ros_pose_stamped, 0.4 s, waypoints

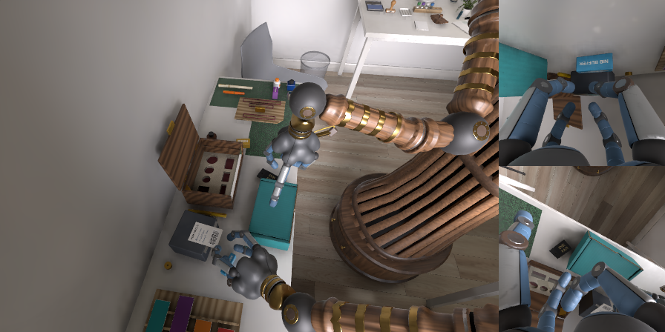R 680 30 152, 3 -1 -100, 56 83 1, 195, tips 0 -122 175, -26 0 113, 0 132 166, -47 0 179. L 898 228 81, 50 -71 -50, 37 70 -61, 45, tips 0 32 179, 32 0 179, 0 -33 179, -33 0 179. Base. Camera 859 462 831, -7 -57 -82, -99 15 -2
right_pose: {position: {x: 0.6800, y: 0.0297, z: 0.1516}, orientation: {x: 0.295, y: 0.955, z: 0.000, w: 0.017}}
right_gripper: {position: 0.1954}
right_thumb: {thumb_x: 0.0000, thumb_y: -0.1216, thumb_z: 0.1745}
right_index: {index_x: -0.0257, index_y: 0.0001, index_z: 0.1129}
right_middle: {middle_x: -0.0004, middle_y: 0.1322, middle_z: 0.1661}
right_ring: {ring_x: -0.0473, ring_y: 0.0003, ring_z: 0.1791}
left_pose: {position: {x: 0.8980, y: 0.2275, z: 0.0806}, orientation: {x: 0.071, y: 0.864, z: -0.382, w: 0.320}}
left_gripper: {position: 0.0455}
left_thumb: {thumb_x: 0.0000, thumb_y: 0.0324, thumb_z: 0.1789}
left_index: {index_x: 0.0322, index_y: 0.0001, index_z: 0.1789}
left_middle: {middle_x: 0.0000, middle_y: -0.0326, middle_z: 0.1790}
left_ring: {ring_x: -0.0328, ring_y: 0.0003, ring_z: 0.1790}
base: {forward: 0.0000, left: 0.0000, turn_left: 0.000}

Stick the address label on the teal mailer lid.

right_pose: {position: {x: 0.6798, y: 0.0300, z: 0.1517}, orientation: {x: 0.295, y: 0.955, z: 0.000, w: 0.017}}
right_gripper: {position: 0.1880}
right_thumb: {thumb_x: 0.0000, thumb_y: -0.1006, thumb_z: 0.1785}
right_index: {index_x: 0.0268, index_y: 0.0001, index_z: 0.1704}
right_middle: {middle_x: -0.0004, middle_y: 0.1007, middle_z: 0.1791}
right_ring: {ring_x: -0.0443, ring_y: 0.0003, ring_z: 0.1791}
left_pose: {position: {x: 0.9028, y: 0.2216, z: 0.0806}, orientation: {x: 0.070, y: 0.864, z: -0.381, w: 0.321}}
left_gripper: {position: 0.0362}
left_thumb: {thumb_x: 0.0000, thumb_y: 0.0274, thumb_z: 0.1789}
left_index: {index_x: 0.0271, index_y: 0.0001, index_z: 0.1789}
left_middle: {middle_x: 0.0000, middle_y: -0.0276, middle_z: 0.1790}
left_ring: {ring_x: -0.0279, ring_y: 0.0003, ring_z: 0.1790}
base: {forward: 0.0001, left: 0.0000, turn_left: 0.000}
